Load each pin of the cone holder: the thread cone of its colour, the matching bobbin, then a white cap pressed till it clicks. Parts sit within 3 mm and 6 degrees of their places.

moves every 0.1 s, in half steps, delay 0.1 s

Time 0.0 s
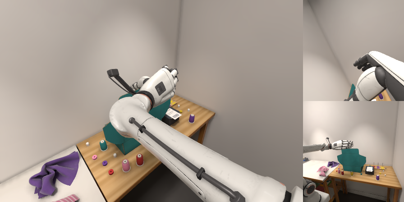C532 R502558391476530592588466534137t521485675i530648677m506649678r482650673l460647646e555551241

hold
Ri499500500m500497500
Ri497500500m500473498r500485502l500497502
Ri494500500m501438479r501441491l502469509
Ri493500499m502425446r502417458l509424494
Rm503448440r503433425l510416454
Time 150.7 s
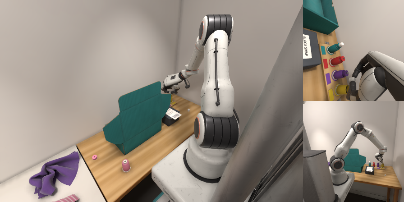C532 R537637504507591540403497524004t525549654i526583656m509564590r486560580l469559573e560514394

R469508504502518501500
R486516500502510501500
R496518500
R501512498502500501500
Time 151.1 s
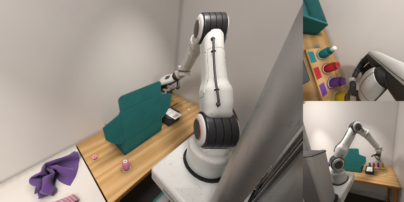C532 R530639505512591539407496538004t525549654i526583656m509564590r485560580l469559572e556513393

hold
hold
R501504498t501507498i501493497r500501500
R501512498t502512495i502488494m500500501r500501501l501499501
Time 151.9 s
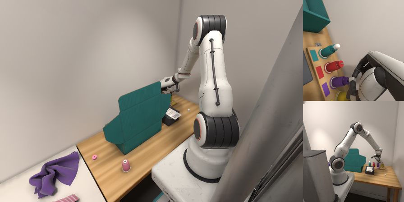C532 R530643505511591539407495537002t525550654i526582656m509564590r486561580l469559573e556515396

R501522498r500501499
R500526500
R500530500
R502536501
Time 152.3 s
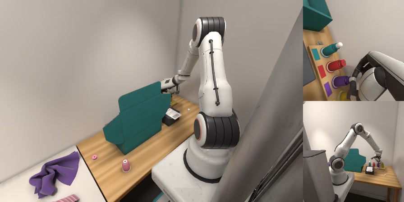C532 R531646505511591540407495537002t524549653i526582655m509564589r486561580l469560572e556517397

R502534501
hold
hold
R501512498
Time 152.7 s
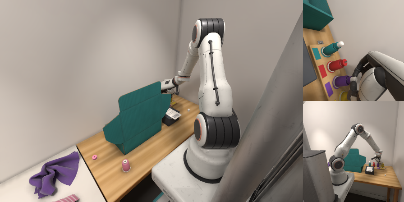C532 R531648506511591540407495537003t523549652i527582654m509564589r486561580l469560572e556518398

R500500496
R500496496
R499492497
R501494498
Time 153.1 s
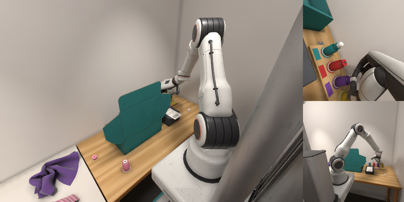C532 R531647505511591539407495537002t524549653i526582655m509564589r486561580l469560572e556517398

hold
hold
R501494498
hold
R501494498
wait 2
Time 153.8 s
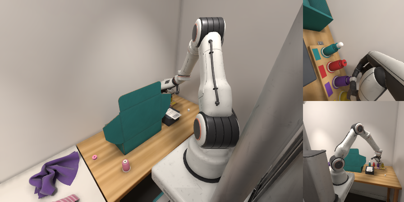C532 R531647505511591539407495537002t524549654i526582656m509564589r486561580l469560572e556517397

Rt501508497i501492497
R501496498t499500500i500499500
Rt500499500i500501500
R501498498t500499499i500501499
R501498498t500498499i500502499
Rt500498499i500502499
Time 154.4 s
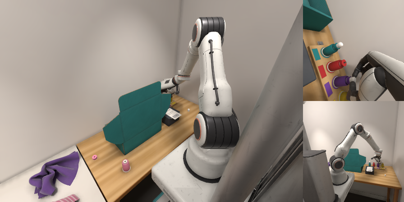C532 R531647505511591540407495538006t524547654i526584656m509564589r486561580l469560572e556517397

R499496497t500495500i499506500m500499506r500497504l501497503
R499494497t500497501m500499508r500498504l500498504
R499486497i499504501m500500508r500497509l501497508
R503478495i499501501m499500508r500500506l501500505
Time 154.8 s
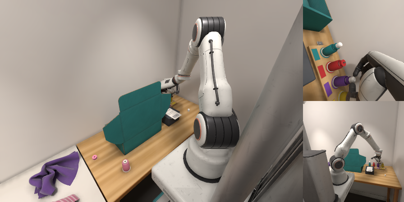C532 R531646505511591539407495538012t524543654i525590656m509563596r486559583l469557576e556516397

R514472490500504500500m499499507r500499504l501500503
R528472485498508499500m500499506r500500503l500500502
R551482475498510499500m500500503l500500502
R573494466498512499500r500500503l500500502
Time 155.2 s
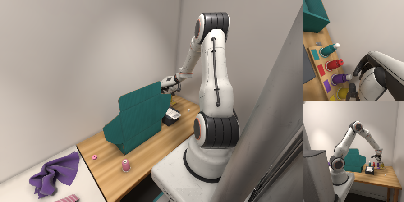C532 R535640503513591539409496541012t524543655i525591657m509561604r486558590l469556581e557513393

R588506458498516499500m500500501r500500503l501500502
R593514457497516498500r500499502
R594524455498516496500l501499501
R594532455498516496500l500499501
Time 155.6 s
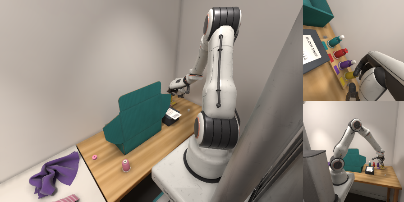C532 R554643495517592536414497551012t524543655i525591657m509561605r486557593l470556583e562510388

R591540456498516496500
R584546460497516498500
R562552468497512498500
R542552479498510496500
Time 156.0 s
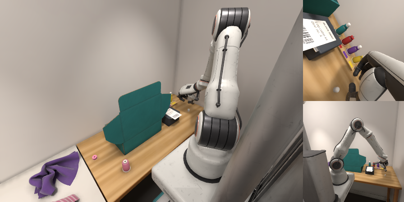C532 R573652486522592532420498560012t524543655i525591657m509561605r486557593l469555584e569510387

R521542489
R506530494
R499514497
hold
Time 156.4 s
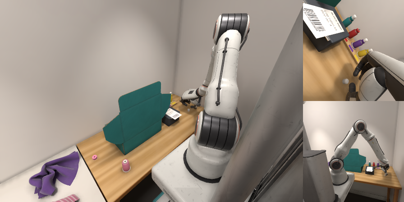C532 R577660484524592531422500563012t524543655i525591657m509561605r486557593l469555584e573514392

R498498499
hold
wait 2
R501510503
R503524507
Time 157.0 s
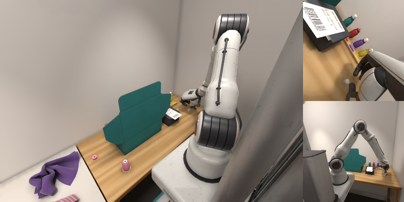C532 R577661484525592531422500563012t524543655i525591657m509561605r486557593l469555584e573515393

R502530504
R501524498
R499520497
R501514498
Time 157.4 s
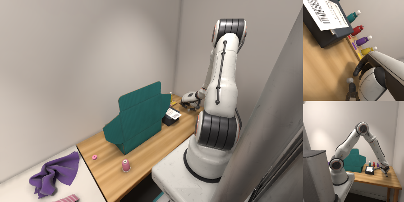C532 R578667485525592531422500563012t524543655i525591657m509561605r486557593l469555584e574518396

hold
R499500497
hold
hold
R498500499t500503500i500497500
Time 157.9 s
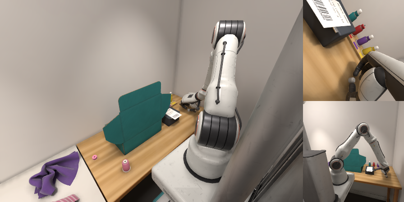C532 R578668485525592531422500563012t524543655i525591657m509561605r486557593l469555584e575519397

Rt501505500i501495500
R501500498i501495500
Rt500503500i500494500
Rt500502500i500495500
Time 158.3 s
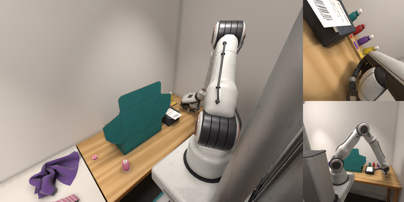C532 R578669485525592531422500563005t525547655i525586657m509561605r486557593l469555584e575520397

R498498499t500502500i501494500
Rt500500499i500498499l501500500
Rt500502498i500497497m500500497r500501497l501501498
R499488497t501505497i501495496m500499495r500500496l501501496
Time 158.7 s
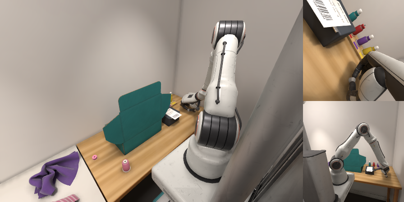C532 R578668485525592531422500563004t524547655i525583657m509561605r486557593l470555584e575520397

R498474499i501496497r500500496
R491454499500498500500t501506498i501495498m500500495r500500496l501501496
R481440500500492500500m500500495r500500496l501501497
R459426505500486500500m500500496r500501496l500501497
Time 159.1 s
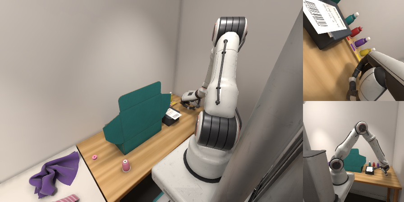C532 R577662485524592531421500562003t525548654i526583656m509561598r486557588l470557579e573517394

R436426507499482502500i501494498m500500496r499501496l500501497
R420432511501480503500m500500496r499501496l500501497
R410440512501478503500m500500496r499501496l500501497
R402450514501476503500m500501497r500501497l500501497
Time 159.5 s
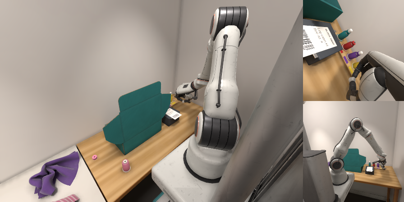C532 R560645488518592535413499549002t525548654i526582657m509561592r486558582l469559574e565509385

R402460514500474504500
R400468513500474504500m500502498r500502498
R399472515501474503500
R399478515502474504500
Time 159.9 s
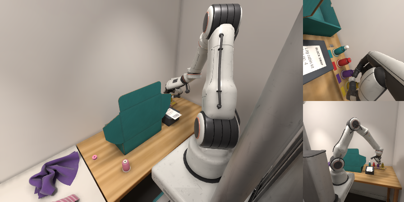C532 R540639491511592537406498534003t525548654i526582657m509563590r486560580l469559572e560508385

R404486513501474506500
R420500511500476504500
R438510509501482503500
R467518503502488504500
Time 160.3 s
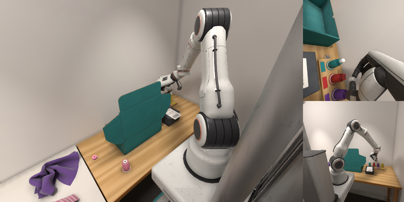C532 R520638494503592539401497515003t525548654i526582657m509563589r486560580l469559572e554511390

R488520500
R501514498501498503500
hold
hold
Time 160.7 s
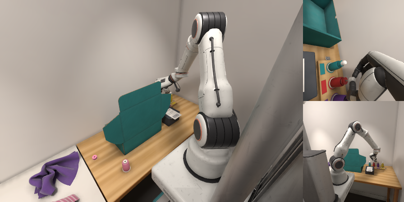C532 R518641494501592539401495513003t525548654i526582657m509563589r486560580l469559572e554513393

hold
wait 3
R501500498
hold
hold
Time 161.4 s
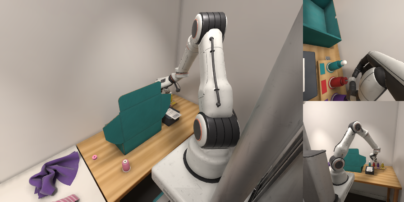C532 R518641494500592539401495513003t525548654i526582657m509563589r486560580l469559572e554513393

hold
R500504496501500498500t501510496i501491495m500500501r500501501l501500501
R499510494502500497500t502515493i503485492
R498514496t502516493r499501500
R499514497t502516493i503484492m500501499
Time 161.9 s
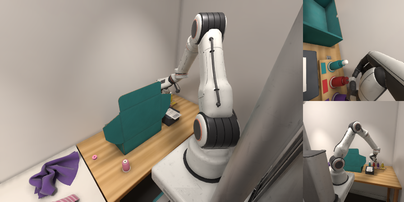C532 R518643494502592540401496513002t525549654i526582656m509563590r486561581l469559573e554513393

R501512498l500500499
R501514498
R500520500
R500524500
